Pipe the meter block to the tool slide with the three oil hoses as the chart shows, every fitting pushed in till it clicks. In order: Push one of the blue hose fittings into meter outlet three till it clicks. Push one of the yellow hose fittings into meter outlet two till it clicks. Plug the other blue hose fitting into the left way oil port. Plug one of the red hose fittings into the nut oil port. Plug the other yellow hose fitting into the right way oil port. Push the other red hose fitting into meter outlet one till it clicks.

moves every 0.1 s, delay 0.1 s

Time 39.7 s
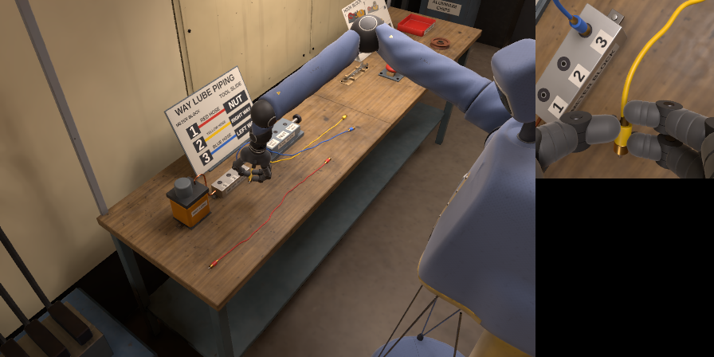C543 R476795578478594527597523499004t500485658i515508661m485513660e579666603

R488486506515481510500t500517489i500484490m500485492
R487488506515482511500
R487490507516484511500t500517489e502491499
R486492508517485512500e499494497
R486496508518487513500e498506500
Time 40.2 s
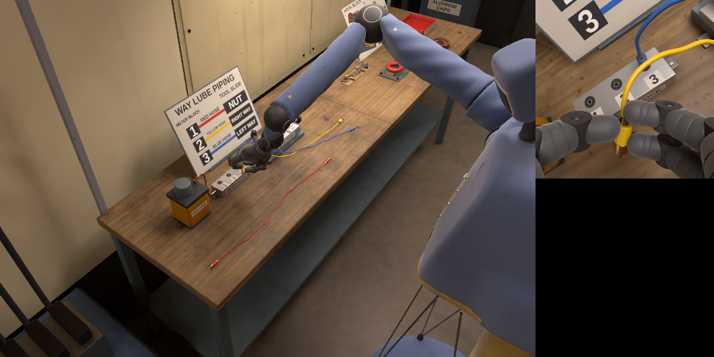C543 R469789583451577541586534538003t500485658i515508661m485513660e581659601

R486499508519489513500e499524508
R486502509521491513500e497539511
R486505510522493513500e491539504
R486507509523496512500e487542498
R487507508524499510500e480543489
